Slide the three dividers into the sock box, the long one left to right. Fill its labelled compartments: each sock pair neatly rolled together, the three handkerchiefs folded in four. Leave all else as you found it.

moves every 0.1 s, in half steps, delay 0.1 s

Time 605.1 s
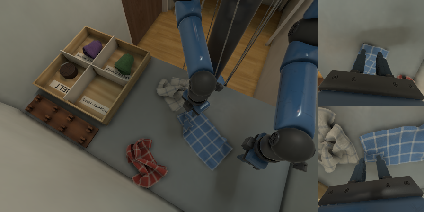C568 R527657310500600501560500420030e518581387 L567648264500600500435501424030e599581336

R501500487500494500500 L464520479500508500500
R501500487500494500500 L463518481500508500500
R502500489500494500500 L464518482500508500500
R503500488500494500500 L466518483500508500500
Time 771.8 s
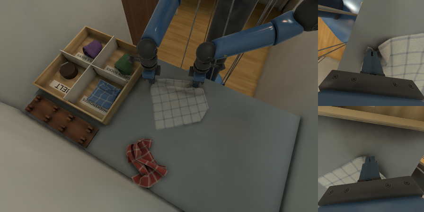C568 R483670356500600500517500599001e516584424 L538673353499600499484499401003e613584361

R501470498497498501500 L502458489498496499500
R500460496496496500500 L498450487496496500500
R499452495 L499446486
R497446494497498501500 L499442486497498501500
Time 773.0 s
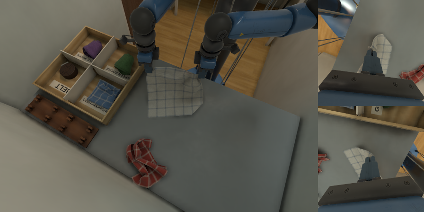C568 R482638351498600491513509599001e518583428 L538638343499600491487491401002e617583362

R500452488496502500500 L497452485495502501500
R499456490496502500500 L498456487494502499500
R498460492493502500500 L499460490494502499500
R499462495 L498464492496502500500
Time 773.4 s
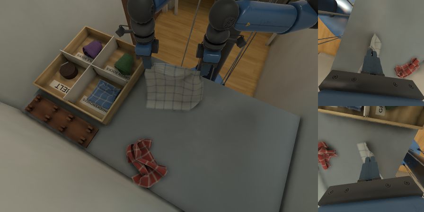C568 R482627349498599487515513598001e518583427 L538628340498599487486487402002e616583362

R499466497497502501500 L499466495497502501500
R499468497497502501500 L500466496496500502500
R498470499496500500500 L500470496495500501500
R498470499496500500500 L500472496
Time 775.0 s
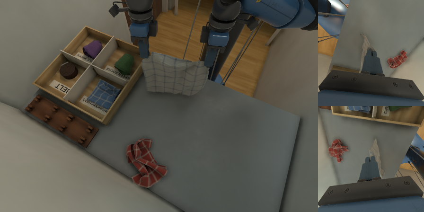C568 R482611347496598479517521596001e517583426 L537612338497598480484479404002e612584361

L500500500499500502500
hold
hold
hold
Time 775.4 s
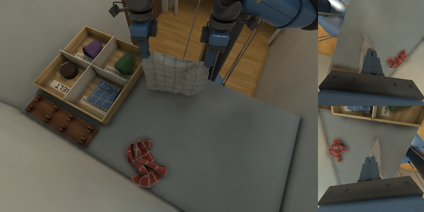C568 R482611347496598479517521596001e517583426 L537612338496598479484479404002e613584361

hold
hold
hold
hold
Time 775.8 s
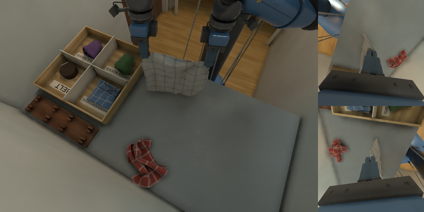C568 R482611347496598479517521596001e517583426 L537612338496598479484479404002e613584361

hold
R501510498 L500508500
R501520498503500499500 L501516498503500499500
R499524497 L500520496
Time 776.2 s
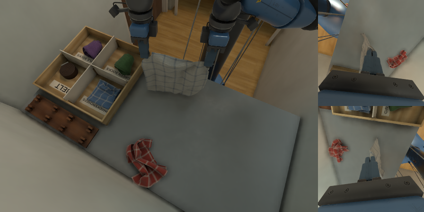C568 R482613347497598480517521596001e517583426 L537613338496598480484479404002e613584362

R499522495503502499500 L500518493503500499500
R498520492504502500500 L499518490503502499500
R497518489 L499518490503502499500
R498518487503500499500 L498518487504500500500
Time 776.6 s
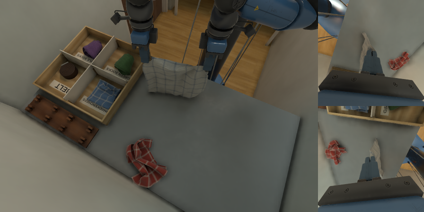C568 R481618346497598483517518597001e516583425 L537617336497598482483482403002e614584362

R497518485503500499500 L497518485
R498516480504500500500 L497516482503500499500
R497516477504500500500 L496516479504500500500
R494518474504500500500 L496518475504500500500
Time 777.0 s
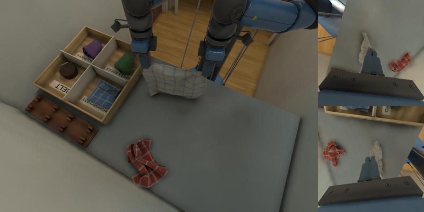C568 R481622342497599486518515597001e514584420 L536621332497599485483485403002e612584362

R494520474504500498500 L495520472503500499500
R495520472504500498500 L494520471503500499500
R495522469504500500500 L495522469505500499500
R494524466504498500500 L496526467505500499500
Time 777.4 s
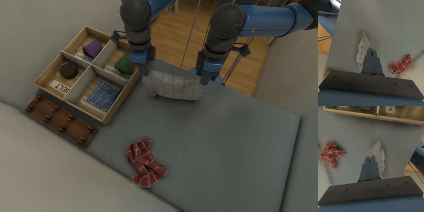C568 R480626336498599489518511598001e511584414 L535626326498599488483488402002e609584362

R495526465503500499500 L495528465504500500500
R495528465503500499500 L493526464503500499500
R494528466504500500500 L494526466503500499500
R493524468504500500500 L496526467503500499500
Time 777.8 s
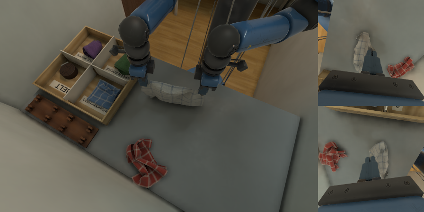C568 R479632328498600492517508598001e508584406 L534632318498600492483492402002e604584360

R493524468503500499500 L493524468503500499500
R495524469503500499500 L495524469503500499500
R496524467503500499500 L495524469503500499500
R495522469503500499500 L495524469504500500500
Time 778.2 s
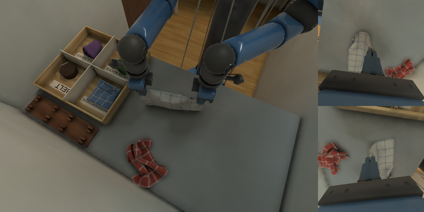C568 R477638321499600495517505598001e505583398 L533638311499600495483495402002e600584357

R495522469503500499500 L495522469
R495524469503500499500 L496522470503500499500
R495522472503500499500 L495522472503500499500
R495522472503500499500 L494522471503500499500
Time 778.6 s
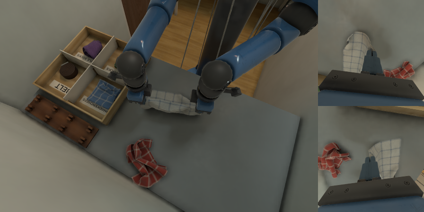C568 R476644314499600498517502598001e503581390 L532643305499600498483498402002e596584353

R496520475503500499500 L494520474503500499500
R497512485 L497512485
hold
hold
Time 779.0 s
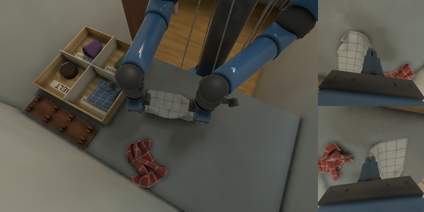C568 R475647310500600500517500598001e501579385 L531647300500600499483499402002e593583351

hold
hold
hold
R501502510 L502504508
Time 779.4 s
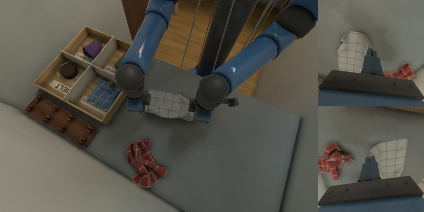C568 R475647310500600499517501598001e501579385 L531647300500600499483499402002e593583351

R503504518 L504506516
R505506524502502501500 L504506521502502501500
R506506526 L504508521
R504508525 L504512521
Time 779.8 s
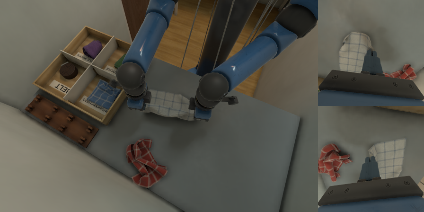C568 R476648314499600500518500598001e503581389 L532648304499600500482500402002e595583353

R503510523501502498500 L504512521501502498500
R504512521 L502514520
R503514523 L503516518
R503516523 L504518521
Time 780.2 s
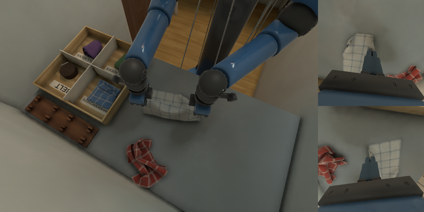C568 R477651319500600501519499598001e504582394 L532651308500600500481500402002e597584355

R503516523500502500500 L504520521500502500500
R505520524 L504522521
R505524524 L502524520502502501500
R505526524500502500500 L502528520
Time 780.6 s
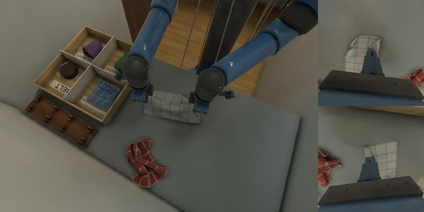C568 R478655324500600500520499598001e505583398 L533656313500600500480500402002e599584356

R503526523 L503530518500502500500
R502526520 L503530518
R503526518 L504528516
R504524516500502500500 L503528515
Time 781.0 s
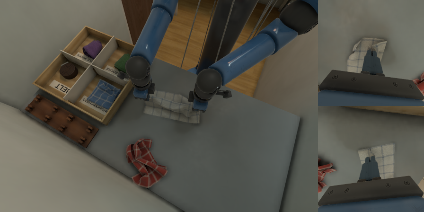C568 R478661329500600501521499598001e506583401 L534663317500600501479501402002e600584357

R503522515 L502530513499502502500
R504522514 L503530511
R504522514 L503528511
R504520514 L502524513
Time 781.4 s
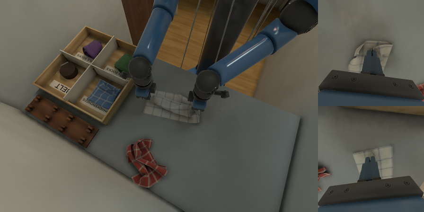C568 R479666332500600500522499598001e507583403 L535670319500600500478500402002e600584357

R502516513500502500500 L500518512
R501514514 L502512513500502500500
R503514515 L502506513
R503514515 L504504514
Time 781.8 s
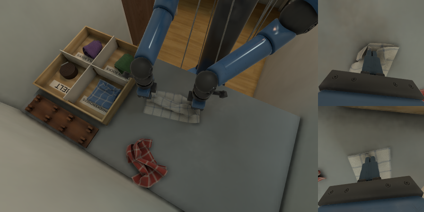C568 R479670335500600501523499597001e507584405 L535673322500600500477500403002e600584358

R503512518500502500500 L503504515
R503510518 L503504515500502500500
R503508518 L503502515
R502508517 L503500515
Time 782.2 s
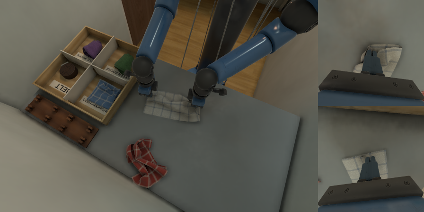C568 R480672339500600500523499597001e508584407 L535674325500600500477500403002e601584358

R504506516500502500500 L503500515502502501500
R503504511 L501500510
hold
L500500500
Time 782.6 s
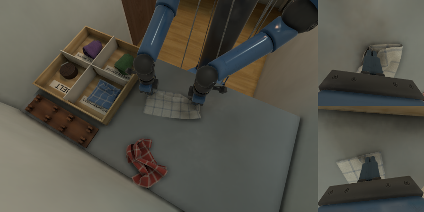C568 R481674342500600500524500597001e509584409 L536674328499600500476500403002e602584359

hold
hold
R499502502 L502500501499500497500
R501506503499500502510 L501502503499500497510
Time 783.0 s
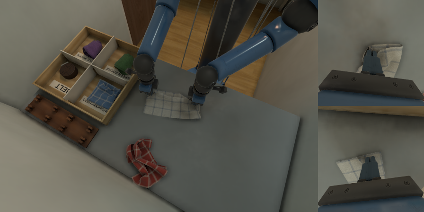C568 R481674342500600500524499597001e509584409 L536674328500600500476500403002e602584359

R501506503499500502507 L499502502498500499506
hold
L502502501
hold
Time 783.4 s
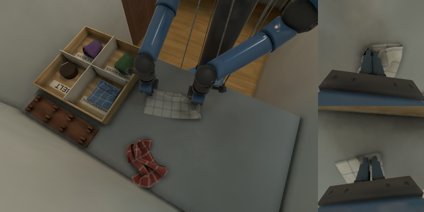C568 R481675342500600500524500597011e509584409 L536675328501600500476500403006e602584359

hold
R500500500500500500506 L500500500500500500507
hold
hold
hold
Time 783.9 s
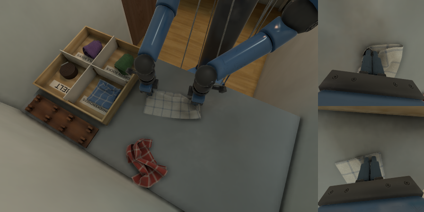C568 R481675342500600500524500597013e509584409 L536675328501600500476500403006e602584359

hold
hold
hold
hold
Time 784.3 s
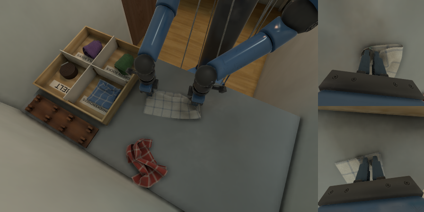C568 R481675342500600500524500597013e509584409 L536675328501600500476500403013e602584359

R502498501500500500505 L501498503500500500506
R501498503
R500500507500500500511 L501500505500500500505
R501500510 L502500508
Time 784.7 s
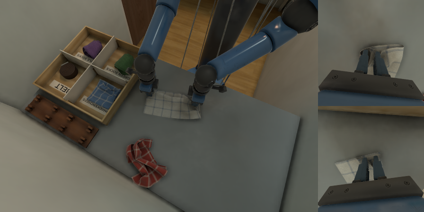C568 R481675342500600500524500597024e509584410 L536675329501600500476500403024e602584359

R501500510500500500504 L504500509500500500504
R503500511 L506500510
R503500511 L505500512
R501500510 L505500515
